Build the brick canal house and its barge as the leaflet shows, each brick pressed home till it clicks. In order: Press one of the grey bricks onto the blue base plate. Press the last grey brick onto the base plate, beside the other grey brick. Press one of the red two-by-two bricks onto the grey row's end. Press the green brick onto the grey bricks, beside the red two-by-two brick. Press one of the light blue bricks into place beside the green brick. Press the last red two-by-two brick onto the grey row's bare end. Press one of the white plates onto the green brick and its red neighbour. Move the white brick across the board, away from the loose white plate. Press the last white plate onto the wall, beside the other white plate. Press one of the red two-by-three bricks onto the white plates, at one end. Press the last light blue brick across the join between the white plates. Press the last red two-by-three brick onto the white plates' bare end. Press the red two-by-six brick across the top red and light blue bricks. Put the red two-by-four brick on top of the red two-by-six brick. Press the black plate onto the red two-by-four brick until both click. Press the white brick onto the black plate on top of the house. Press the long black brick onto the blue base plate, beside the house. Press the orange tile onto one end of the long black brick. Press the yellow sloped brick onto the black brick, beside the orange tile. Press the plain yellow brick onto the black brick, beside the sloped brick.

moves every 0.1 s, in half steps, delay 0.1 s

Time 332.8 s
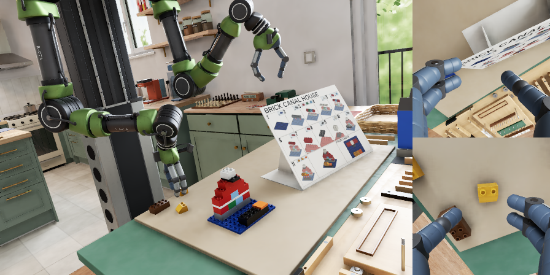C515 R458595471502600497546496411052t500469646i512538647m488539647e383523476 L551524510500600500600500504045t500532646i512470646m488469647e479523547

Rt500504500i500505500m500505500
Rt500504500
Rt500504500
Rt500504500
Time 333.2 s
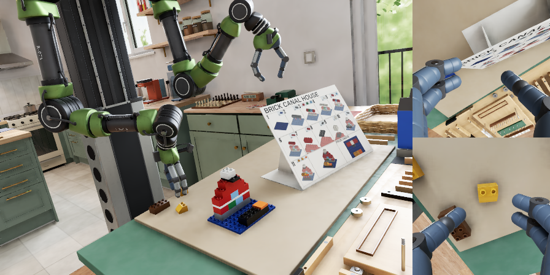C515 R458595471502600497546496411053t500474646i512544647m488544647e383523476 L551524510500600500600500504045t500532646i512470646m488469647e479523547

Rt500504500
Rt500504500
Rt500504500
R499506503t500504499
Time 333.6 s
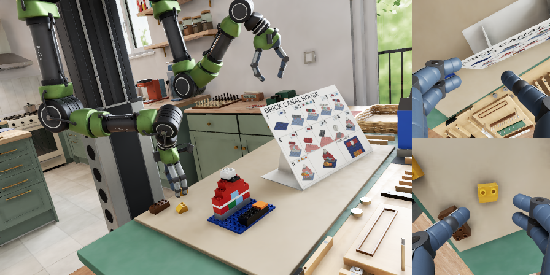C515 R458595471502600497546496411049t500479646i512544647m488544647e383523476 L551524510500600500600500504045t500532646i512470646m488469647e479523547

R494534502500502500500t500505499
R491566503
R491582503
R494576502
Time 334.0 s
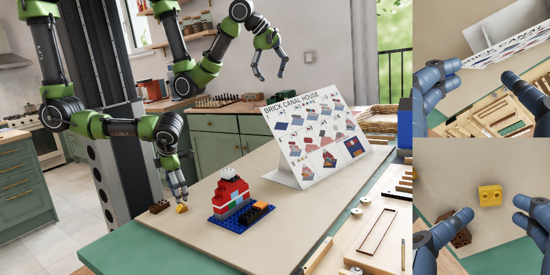C515 R457603471501600497545496411044t500483645i512544647m488544647e383523476 L551524510500600500600500504045t500532646i512470646m488469647e479523547

R496548501
hold
R498504501
hold
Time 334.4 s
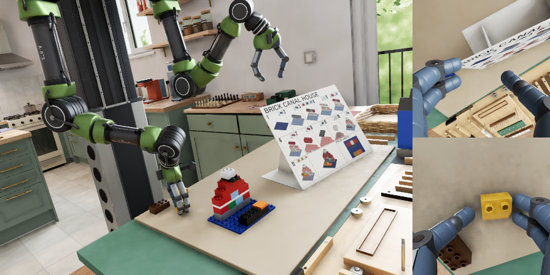C515 R457611471502600497545496411043t500484645i512544647m488544647e386523476 L551524510500600500600500504045t500532646i512470646m488469647e479523547

hold
Rt500498500i500495500m500495500
Rt500505499
Rt500506498i500495500m500495500
Ri500496500m500496500
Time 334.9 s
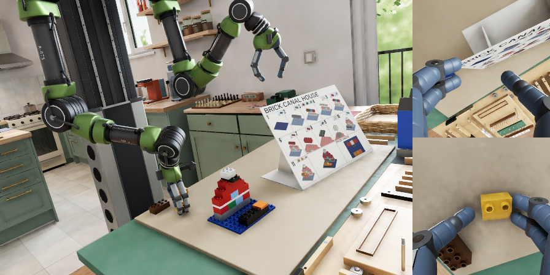C515 R457611471502600497545496411040t500484645i512541647m488541647e386523476 L551524510500600500600500504045t500532646i512470646m488469647e479523547

Ri500496500m500496500
hold
hold
hold
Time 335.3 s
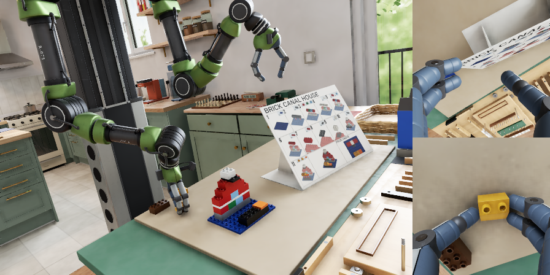C515 R457611471502600497545496411030t500490643i512537647m488537647e386523476 L551524510500600500600500504045t500532646i512470646m488469647e479523547

Rt500502499
Rt500503499
hold
Rt500503499i500498500
Rt500503499i500497500m500498500
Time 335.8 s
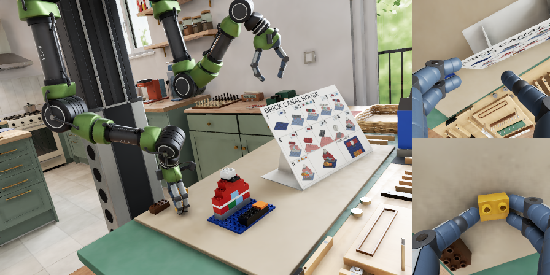C515 R457611471502600497545496411029t500491643i512537647m488537647e386523476 L551524510500600500600500504045t500532646i512470646m488469647e479523547

R498498501500498500500t500504499m500497500
R497494492497484499500i500496500
R496488482497468497500i500495499m500496499
R495484468494448494500i500494499m500495499
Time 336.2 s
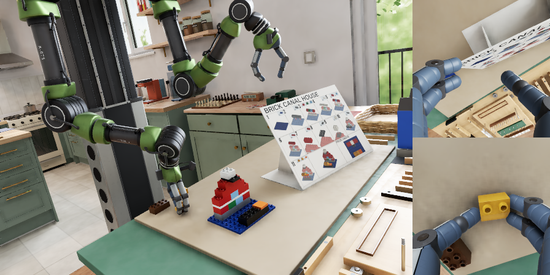C515 R457610471502600496547496412028t500492643i512537647m488537647e386523476 L551524510500600500600500504045t500532646i512470646m488469647e479523547

R492482460494432494500m500495499
R491484456491422493500i500494499
R491484456489420493500
R492484454488420496500
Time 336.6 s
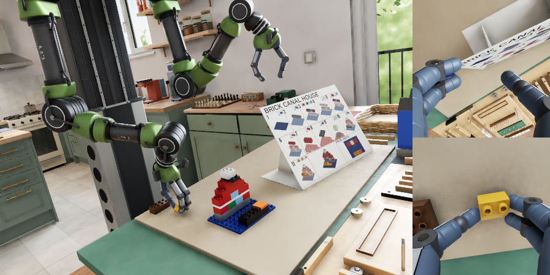C515 R456608464508600495576491435027t500492643i512536647m488535646e386523476 L551524510500600500600500504045t500532646i512470646m488469647e479523547

R496480453486420496500
R500476451487420498500
R504470450485420501500
R515460446486420503500
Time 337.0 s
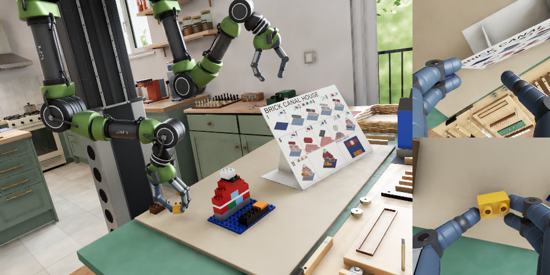C515 R456605456514599493597485479026t500492643i512536646m488534646e385523476 L551524510500600500600500504045t500532646i512470646m488469647e479523547

R526450442489420506500
R541434437493420511500
R551424433495420515500
R558418431495420517500
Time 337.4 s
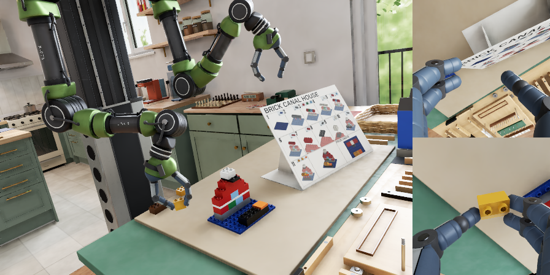C515 R460596445515599494595488528026t500492643i512536646m488533646e387523476 L551524510500600500600500504045t500532646i512470646m488469647e479523547

R561418432497420516500
R562426436499420515500
R565436443500420513500
R571452454501418510500
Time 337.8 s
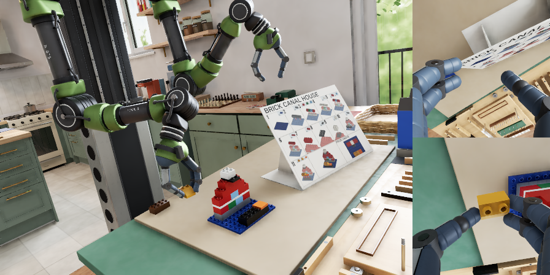C515 R471582433507600498572496570026t500492643i512536646m488533646e397523473 L551524510500600500600500504045t500532646i512470646m488469647e479523547

R574466463501418508500
R580482474500418506500
R583498484501420504500
R589512494501420502500
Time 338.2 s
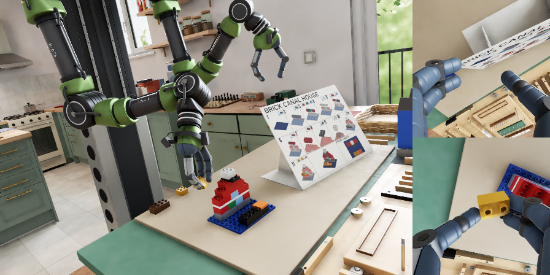C515 R484576426501600501530498595026t500492643i512536646m488533646e407522470 L551524510500600500600500504045t500532646i512470646m488469647e479523547

R592526502503418501500
R594536509502418499500
R598544512502418499500
R594552516504420499500
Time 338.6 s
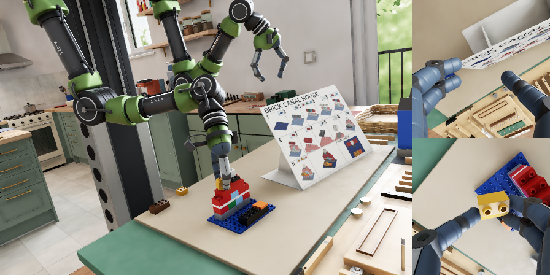C515 R500579426498600503481497598026t500492643i512536646m488533646e416520467 L551524510500600500600500504045t500532646i512470646m488469647e478523547

R588560520504424499500
R558572526503442497500
R526580531501462497500
R497576529501480497500
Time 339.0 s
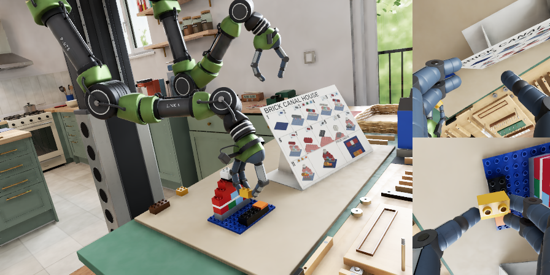C515 R516590428496600503440495579026t500492643i512536646m488533646e426517465 L551524510500600500600500504045t500532646i512470646m488469647e478523548

R485560524
R484536516
hold
hold
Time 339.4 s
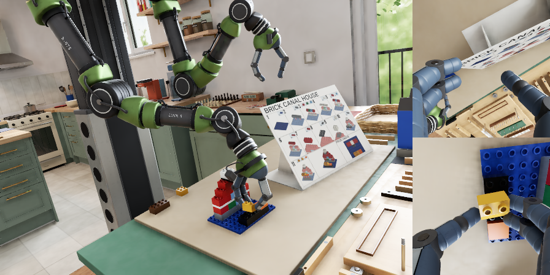C515 R516601433497600503433495574026t500492643i512536646m488533646e426517465 L551524510500600500600500504045t500532646i512470646m488469647e478523548

hold
hold
hold
hold
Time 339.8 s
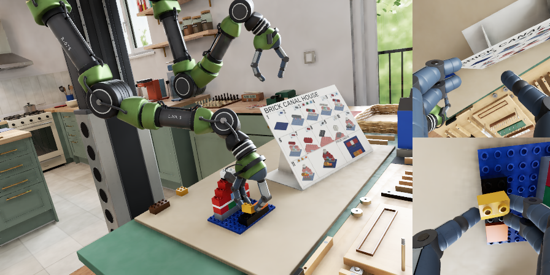C515 R515602433497600503433496574026t500492643i512536646m488533646e426517465 L551524510500600500600500504045t500532646i512470646m488469647e478523547

hold
R498496501
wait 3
R493500498506506504500
R489504498511510507500
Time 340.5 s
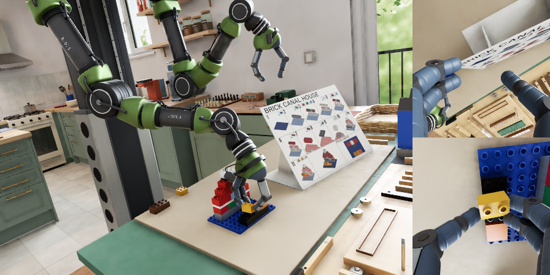C515 R515601433497600503433495574026t500492643i512536646m488533646e426517465 L551524510500600500600500504045t500532646i512470646m488469647e478523548

R489506498509508507500
R492508501
R494508502i500501500m500504501
R495506504m500507501
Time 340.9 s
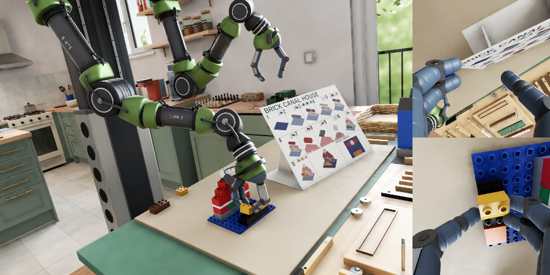C515 R514602433493599508436489576026t500492643i512536646m488533646e428516464 L551524510500600500600500504045t500532646i512470646m488469647e478523548

R495504504m500509502
R495504504t500503499i500498501m500508501
R499504503t500503499i500495500m500501500
R503502501t500503499i500492500m500496499
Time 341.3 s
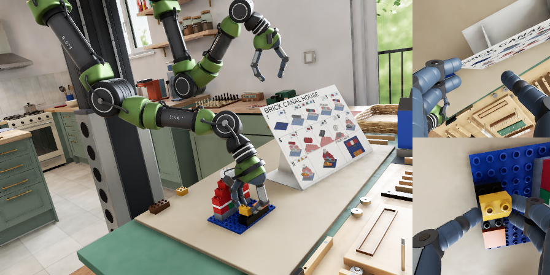C515 R513604433493599508436489576030t500493642i512539647m488541648e428516464 L551524510500600500600500504045t500532646i512470646m488469647e478523548

R504502501
R504502501
R500504500i500496499m500493499
R496504501i500495498m500490498
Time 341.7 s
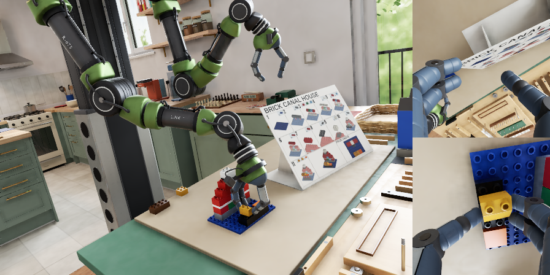C515 R514604433493599508436489576028t500494642i512538647m488540647e429516464 L551524510500600500600500504045t500532646i512470646m488469647e478523548

R494506502i500493498m500488498
R496508501i500492498m500486498
R496506499i500491499m500485499
Ri500491499m500486499
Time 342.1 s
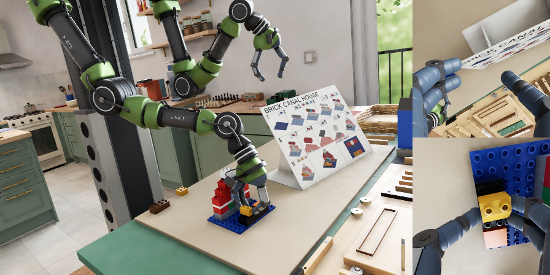C515 R514604434493599508436489576027t500493643i512537646m488537646e429515464 L551524510500600500600500504045t500532646i512470646m488469647e478523547

hold
hold
Rt500495500i500509500m500510500
Rt500492500i500516499m500516499
Rt500491500i500518500m500518500
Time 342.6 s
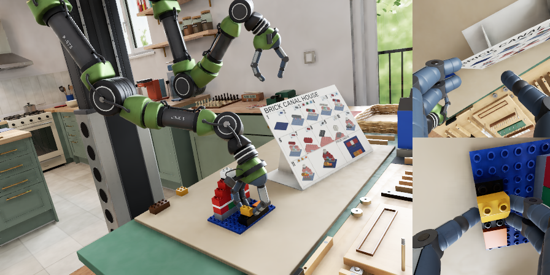C515 R514604434493599508436489576028t500491643i512536646m488537646e429515464 L551524510500600500600500504045t500532646i512470646m488469647e479523547

Rt500495501i500508500m500509500
Rt500499501i500498500m500498500
Rt500501502i500494501m500493500
Ri500495501
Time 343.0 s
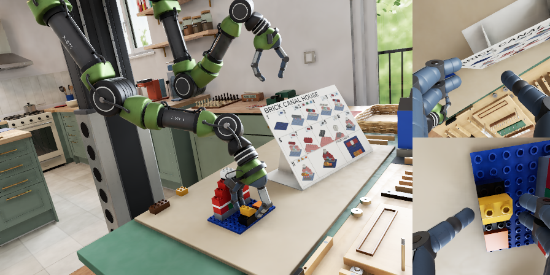C515 R514605433493599508436489576050t500484644i512550646m488551646e429516464 L551524510500600500600500504045t500532646i512470646m488469647e478523547

hold
Ri500498500m500498500
hold
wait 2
R498466501506500506500
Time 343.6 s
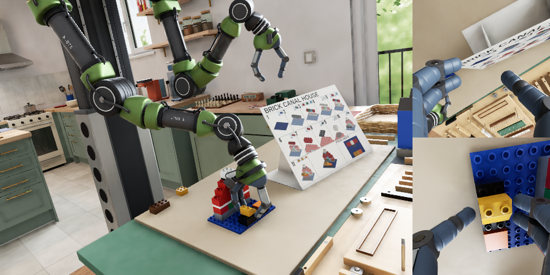C515 R514605433493599508436489576043t500485645i512544646m488545646e429516464 L551524510500600500600500504045t500532646i512470646m488469647e478523547

R498440501512500511500
R500442500512500509500
R498468501
R498490501
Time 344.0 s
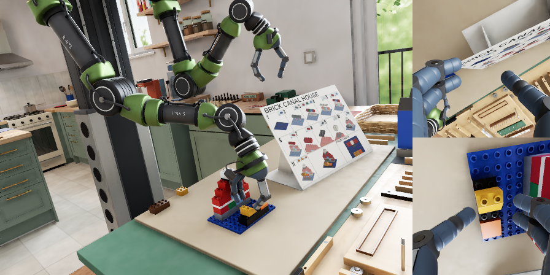C515 R514598434489599513437483576043t500485645i512544646m488545646e429515463 L551524510500600500600500504045t500532646i512470646m488469647e478523548

hold
hold
Rt500509499i500492500m500491500
Ri500488501m500488501
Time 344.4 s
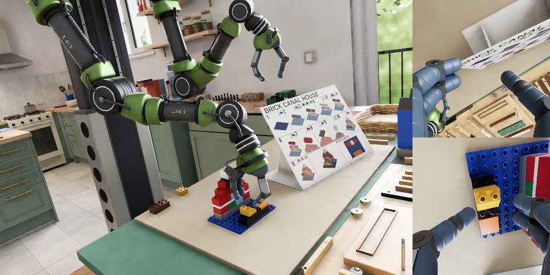C515 R514597434488598514437482575043t500485645i512544646m488544646e429515463 L551524510500600500600500504045t500532646i512470646m488469647e478523548

Ri500490502m500490502
Ri500490502m500490502
Ri500489501m500489501
Ri500488500m500488500
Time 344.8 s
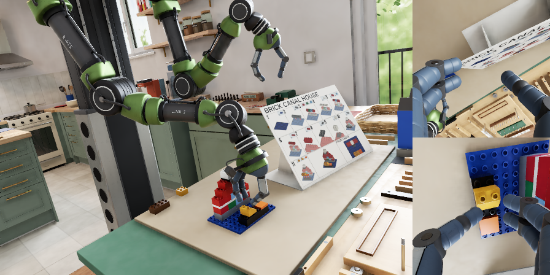C515 R514597434488598514437482575022t500493644i512532648m488532648e429515463 L551524510500600500600500504045t500532646i512470646m488469647e478523548

Ri500487499m500487499
Ri500487499m500487499
Ri500487498m500487498
Ri500487498m500488498
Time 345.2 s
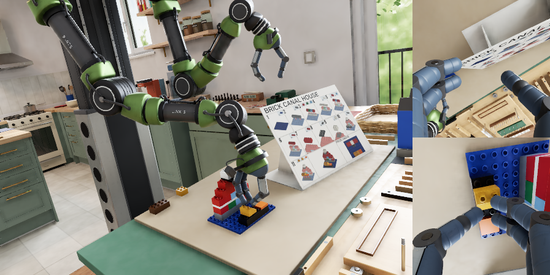C515 R514597434488598514437482575007t500494644i512517648m488517648e429515463 L551524510500600500600500504045t500532646i512470646m488469647e478523548

Ri500491498m500491498
hold
hold
R499500509t500501501i500498501m500498501
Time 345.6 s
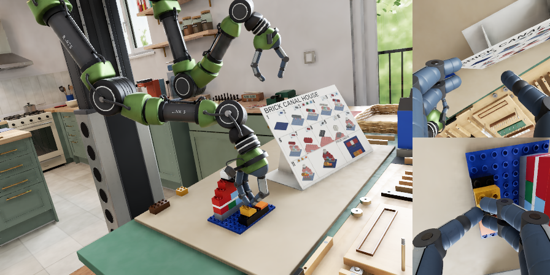C515 R514597434488598514437482575000t500494644i512507646m488507646e429515463 L551524510500600500600500504045t500532646i512470646m488469647e478523548

R502500516t500501500i500499500m500500501
R503500522t500508496i500494497m500494497
R503500522t500517490i500486493m500486493
R502502516t500521487i500483491m500482491
